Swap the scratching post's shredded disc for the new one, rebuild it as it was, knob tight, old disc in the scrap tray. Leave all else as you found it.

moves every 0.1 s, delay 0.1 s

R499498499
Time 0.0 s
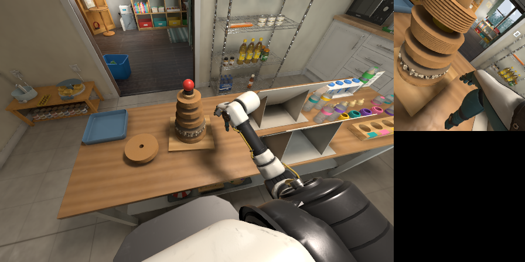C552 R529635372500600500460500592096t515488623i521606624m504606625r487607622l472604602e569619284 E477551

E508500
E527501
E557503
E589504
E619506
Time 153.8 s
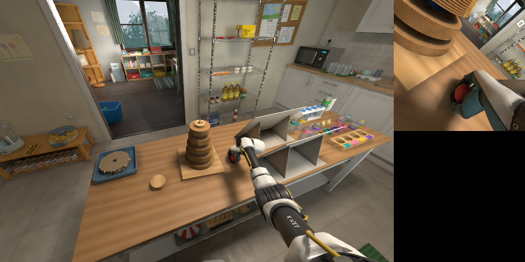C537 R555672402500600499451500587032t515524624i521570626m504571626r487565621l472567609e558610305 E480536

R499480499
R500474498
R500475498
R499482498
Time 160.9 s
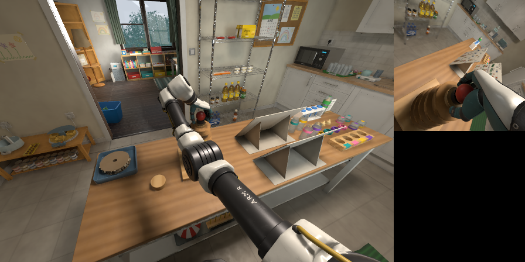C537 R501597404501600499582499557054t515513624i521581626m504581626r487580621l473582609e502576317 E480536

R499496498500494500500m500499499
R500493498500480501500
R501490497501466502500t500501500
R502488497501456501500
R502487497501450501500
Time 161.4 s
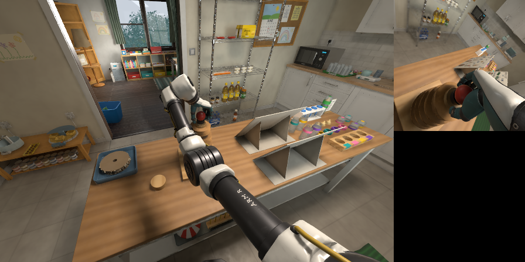C537 R502596403500600499568500573053t515513624i521581626m504580625r487581621l473582609e503582315 E480536

R501486498500447500500
R500487498500446500500
R499486498500446499500
R500487498500448500500
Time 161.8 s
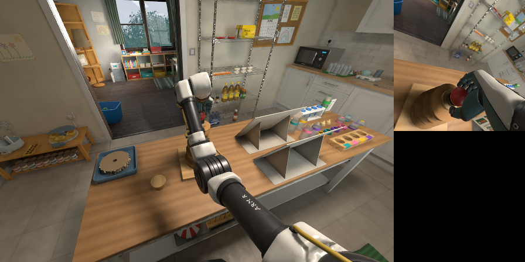C537 R502591403499600500508500600052t515513624i521581626m504580625r487581621l473582609e511589316 E480536

R498490501501462500500
R496496505500481500500
R486500506
R477500505
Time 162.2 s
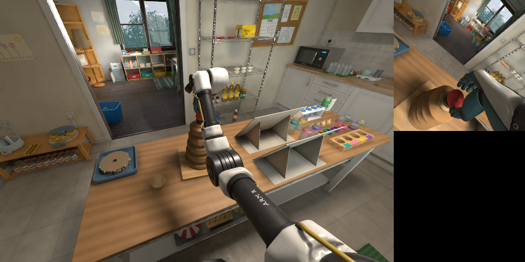C537 R501588404500600500458500591052t515513624i521581626m504580625r487581621l473582609e518587320 E480536

R474499510t500503500
R479500519t501507500
R494499526t500509500
R508500526t498510500
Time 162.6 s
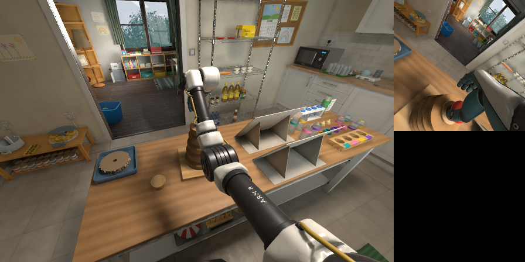C537 R494588409500600499458501591059t517507624i521581626m504580625r487581621l473582609e514581321 E480536

R523500518t495509500
R531500506501500500500t492505499
R529500491t491499500
R522500478t492492500
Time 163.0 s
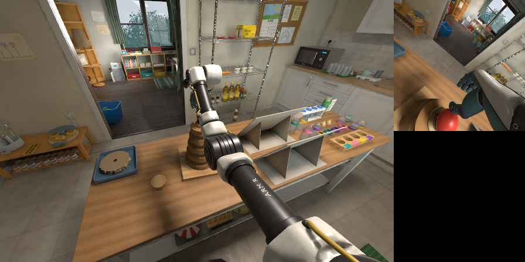C537 R499588416500600500458500591041t519524624i521581626m504580625r487581621l473582609e518574323 E480536

R506500470t495488501
R491500469t500486501
R477500478t504487501
R469500490t508492501
